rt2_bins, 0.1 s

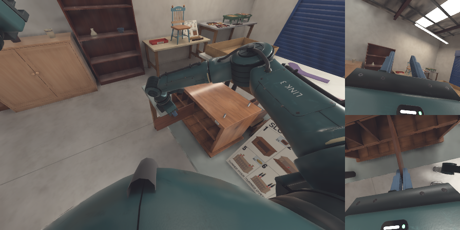R 516 -101 210, 13 -41 -90, -95 -30 0, 5. L 521 260 667, 89 -9 46, -10 -100 0, 42. Base. Head -11 47. Camera 107 -15 648, 67 -13 -73, -18 -98 0

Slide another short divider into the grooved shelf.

0 128 126 128 128 128 128 255 128 128 128 128 128 128 158 128 128 128 128 128
